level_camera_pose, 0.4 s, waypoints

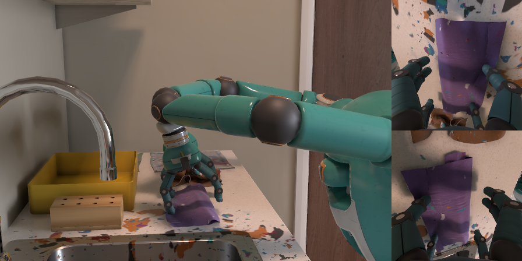R -11 379 1226, 27 96 2, 96 -27 11, 99, tips 0 -59 145, 12 58 147, -12 57 146. L -6 380 1103, 26 97 3, -96 26 -10, 99, tips 0 58 146, 12 -58 147, -12 -58 147. Base. Camera 412, 0 18 98, 100 1 0
R497595556527596502596473511099t500500500i500500500m500500500 L498595526526597503404526490099t500500500i500500500m500500500 B500500500

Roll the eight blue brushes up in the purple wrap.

R494595556528596502595472511101t500499501 L496596525526596503404526490101t500502500m500499500
